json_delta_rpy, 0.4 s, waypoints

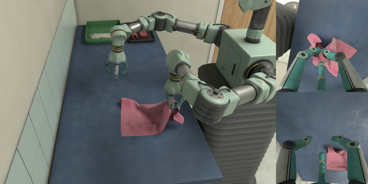R 636 -213 128, 9 0 -100, -82 57 -7, 58, tips 0 -37 147, 32 18 147, -32 18 146. L 395 110 149, 0 0 -100, 57 82 0, 4, tips 0 7 147, 10 -5 147, -10 -7 147. Base. Camera 660 934 874, -10 -79 -61, -99 13 0

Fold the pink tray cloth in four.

{"right": {"position": {"x": -6.0, "y": 20.0, "z": -5.7}, "rotation": {"roll": 0.2, "pitch": 1.2, "yaw": -1.7}, "thumb": {"thumb_x": 0.0, "thumb_y": -0.1, "thumb_z": 0.0}, "index": {"index_x": 0.7, "index_y": 0.7, "index_z": -0.1}, "middle": {"middle_x": -0.2, "middle_y": 0.0, "middle_z": -0.1}}, "left": {"position": {"x": -8.6, "y": 0.7, "z": -17.5}, "grip": 0.12, "thumb": {"thumb_x": 0.0, "thumb_y": -20.8, "thumb_z": -13.2}, "index": {"index_x": -24.7, "index_y": 14.1, "index_z": -17.9}, "middle": {"middle_x": 25.6, "middle_y": 16.4, "middle_z": -19.1}}, "base": {"forward": 0.0, "left": -0.2, "turn_left": 0.0}}
